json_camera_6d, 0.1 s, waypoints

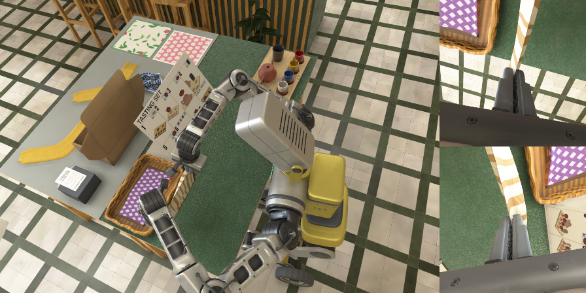R -109 83 1112, -7 45 89, -90 -41 13, 3. L -196 246 1022, -6 46 89, 90 41 -14, 2. Base. Camera 1186, -10 -52 -85
{"right": {"position": [-0.109, 0.083, 1.112], "rotation": [-0.422, 0.794, -0.439, -0.904, -0.407, 0.133], "gripper": 0.003}, "left": {"position": [-0.196, 0.246, 1.022], "rotation": [0.428, -0.791, 0.437, 0.901, 0.408, -0.144], "gripper": 0.002}, "base": [0.000, 0.000, 0.000]}

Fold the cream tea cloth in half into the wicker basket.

{"right": {"position": [-0.151, 0.064, 1.124], "rotation": [-0.420, 0.799, -0.430, -0.892, -0.450, 0.036], "gripper": 0.000}, "left": {"position": [-0.239, 0.230, 1.034], "rotation": [0.428, -0.788, 0.442, 0.888, 0.459, -0.042], "gripper": 0.000}, "base": [0.000, 0.000, 0.000]}
